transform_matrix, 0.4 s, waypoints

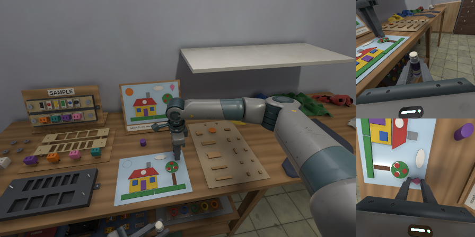R 588 -105 817, 0 0 -100, 100 -3 0, 36. L 321 2 775, 42 -80 -42, -88 -47 0, 27. Base. Head -12 39. Camera 139 -17 1406, 76 -16 -63, -21 -98 0
right matrix: 0.032 0.999 0.001 0.588 0.999 -0.032 0.002 -0.105 0.002 0.001 -1.000 0.817; gripper: 0.036
left matrix: 0.199 -0.884 0.423 0.321 -0.373 -0.468 -0.802 0.002 0.906 0.002 -0.422 0.775; gripper: 0.027
base: 0.000 0.000 0.000
head: -0.208 0.680

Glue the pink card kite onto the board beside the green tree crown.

right matrix: 0.032 0.999 0.002 0.588 0.999 -0.032 0.002 -0.106 0.002 0.002 -1.000 0.814; gripper: 0.046
left matrix: 0.198 -0.884 0.423 0.321 -0.374 -0.468 -0.801 0.002 0.906 0.001 -0.423 0.775; gripper: 0.000
